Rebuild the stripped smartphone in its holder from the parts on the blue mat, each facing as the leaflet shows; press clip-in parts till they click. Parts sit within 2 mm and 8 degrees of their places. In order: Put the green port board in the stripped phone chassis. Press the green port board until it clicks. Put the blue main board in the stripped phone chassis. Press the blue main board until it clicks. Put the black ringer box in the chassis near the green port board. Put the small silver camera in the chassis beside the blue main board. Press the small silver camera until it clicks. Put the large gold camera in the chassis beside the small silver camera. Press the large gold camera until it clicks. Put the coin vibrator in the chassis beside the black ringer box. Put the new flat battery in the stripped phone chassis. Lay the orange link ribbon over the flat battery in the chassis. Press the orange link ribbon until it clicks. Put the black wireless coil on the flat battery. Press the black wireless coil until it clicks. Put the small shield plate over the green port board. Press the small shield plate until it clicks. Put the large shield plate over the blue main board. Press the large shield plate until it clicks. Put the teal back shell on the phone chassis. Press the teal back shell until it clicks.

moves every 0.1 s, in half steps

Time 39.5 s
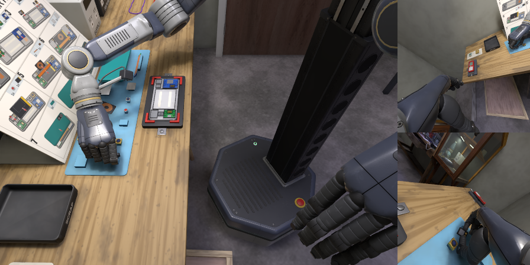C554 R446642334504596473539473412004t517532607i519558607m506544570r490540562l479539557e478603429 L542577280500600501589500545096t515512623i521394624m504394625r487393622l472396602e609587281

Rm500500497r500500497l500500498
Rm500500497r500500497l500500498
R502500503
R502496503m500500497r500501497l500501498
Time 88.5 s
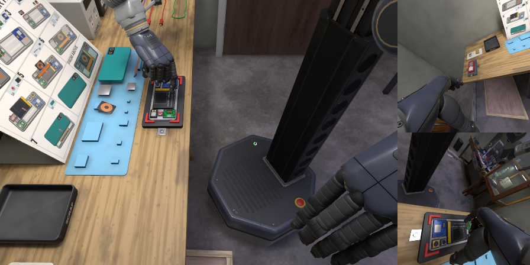C554 R471627388486599491577505436055t515497625i515592625m506544574r490540566l478539559e482592474 L542576280500600501589500545096t515512623i521394624m504394625r487393622l472396602e609587281

R491496517506572499500e542514536
R491498517506572499500i500499500m501500500e541514532
R491500517506574499500t500506501i500492501m501500499r500500499e538514526
R491500517506574499500t500502500i500499500m501500500
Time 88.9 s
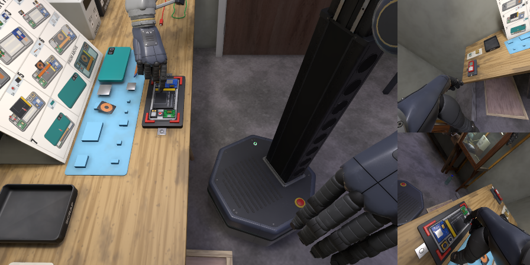C554 R469627392486599504531509405049t515502625i515588626m506544574r490540566l478539559e491595481 L542577280500600501589499545096t515512623i521394624m504394625r487393622l472396602e609587281

R488500516505572497500i500502500
R488500516504572495500m500500501
R488500519504572495500
R489502518504572495500
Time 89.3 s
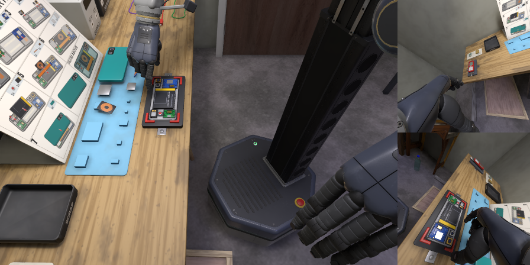C554 R466627396494599514477512404051t515502624i515592626m507544575r490540566l478539559e497599482 L542576280500600501589499545096t515512623i521394624m504394625r487393622l472396602e609587281

R489504518504574495500
R488502519503574494500
R488502519500572493500e502518480
R488504519500572493500e500518479
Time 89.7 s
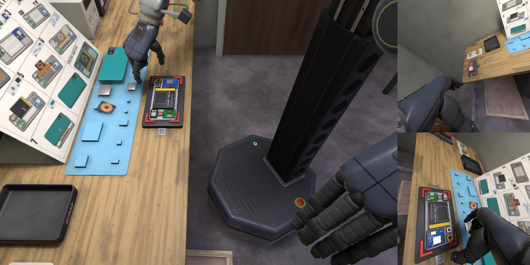C554 R464628399506599515434515426051t515502624i515592626m507544575r490540566l478539559e500604479 L542577280500600501589500545096t515512623i521394624m504394625r487393622l472396602e609587281

R488506519500574493500e499520475
R487506521499574494500e500522472
R489508520500570496500e500522472
R490508519498564497500e500520472
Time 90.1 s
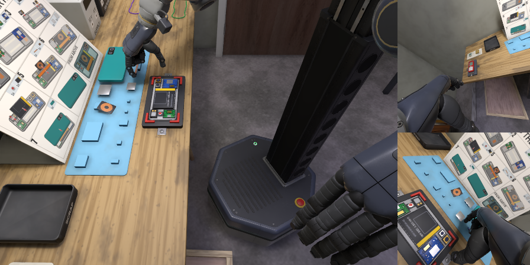C554 R461629403518598507406519472051t515502624i515592626m507544575r490540566l478539559e500609473 L542577280500600501589500545096t515512623i521394624m504394625r487393622l472396602e609587281

R493510516498550497500e503516477
R494510510498534497500e503510485
R499506505499518498500
R500504504500506500500
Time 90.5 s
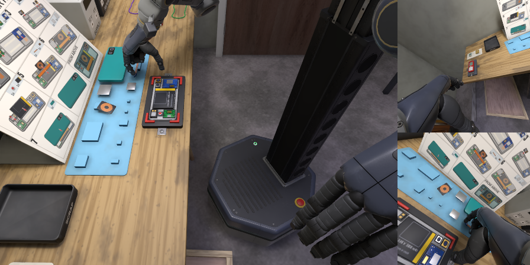C554 R460631405521598500402521500051t515502624i515592626m507544575r490540566l478539559e501612470 L542576280500600501589499545096t515512623i521394624m504394625r487393622l472396602e609587281

R501502502
R503500501500500500500
R503500501
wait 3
R501510502
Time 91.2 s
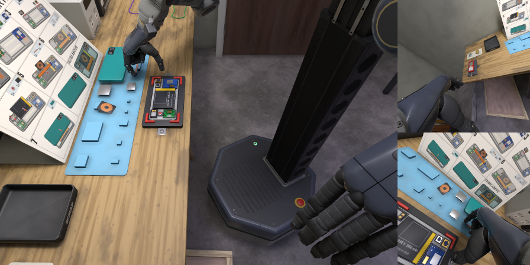C554 R460632405521598500402521500051t515502624i515592626m507544575r490540566l478539559e502612470 L542577280500600501589500545096t515512623i521394624m504394625r487393622l472396602e609587281

R499522503
R499522503
R501516502
hold
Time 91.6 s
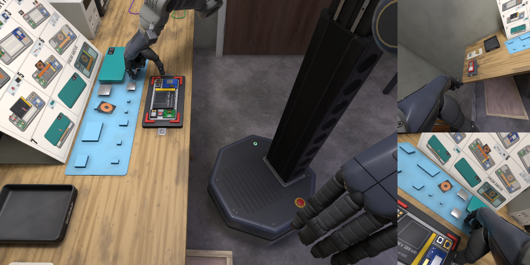C554 R460636405521598500402521500051t515502624i515592626m507544575r490540566l478539559e505613470 L542576280500600501589500545096t515512623i521394624m504394625r487393622l472396602e609587281

R501504502
R500502504
R502500508
R500500512
